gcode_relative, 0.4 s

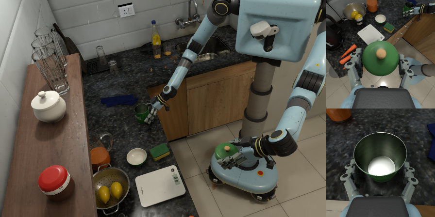R 365 -609 867, 63 -55 -55, -66 -75 -1, 104. L 639 -13 1158, 1 -74 -67, -100 0 -1, 86. Camera 1215 117 1976, -60 -40 -69, -47 88 -10

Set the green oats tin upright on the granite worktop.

T1 G91 G1 X-20.5 Y18.0 Z15.5
T2 G91 G1 X0.0 Y0.0 Z0.0 A0.0 B0.0 C0.0 S76.8
